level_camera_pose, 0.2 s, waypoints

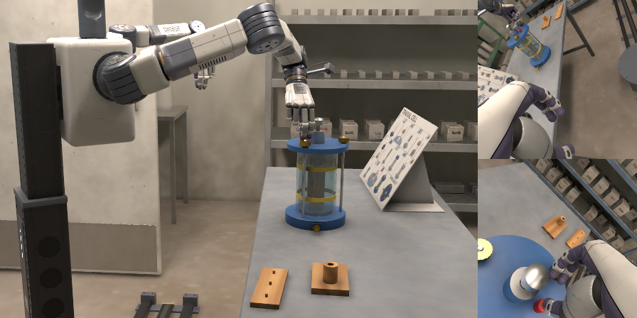R 185 309 1651, 0 100 2, 10 1 -100, 26, tips 14 27 125, 24 68 126, 6 67 126, -10 40 66, -21 39 59. L -147 245 2276, 0 100 0, -37 0 93, 39, tips 15 -20 125, 23 -73 125, 7 -74 125, -10 -40 66, -21 -39 59. Base. Camera 577, 0 23 97, 100 0 0
R546577663500600502510501400026t500500500i500500500m500500500r500500500l500500500 L463561819500600500463500593039t500500500i500500500m500500500r500500500l500500500 B500500500

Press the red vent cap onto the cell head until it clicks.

R546577663500600500509500400025t500501500m500501500l501500500 Ll500500499
